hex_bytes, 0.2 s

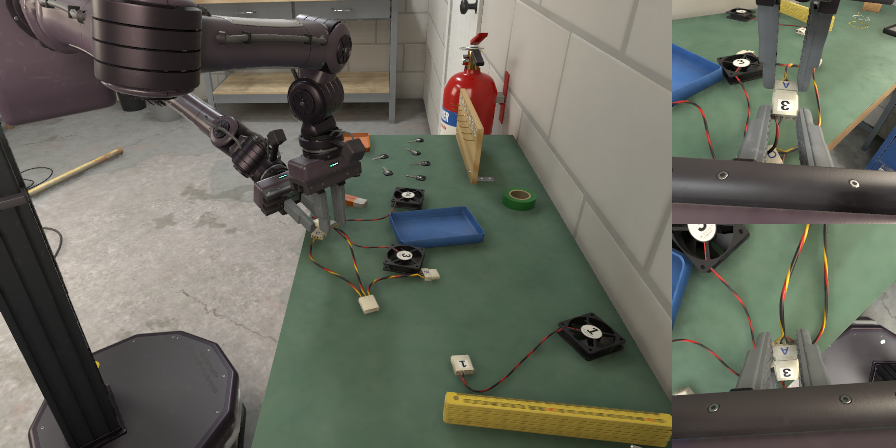R -20 429 705, 8 99 -8, -77 1 -64, 22. L -49 448 740, 61 26 -75, -77 0 -63, 23. Camera 491, -2 52 85, 100 3 0

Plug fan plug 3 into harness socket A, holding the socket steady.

80080080080380B7C7FEF8118088057C97FE828FFF
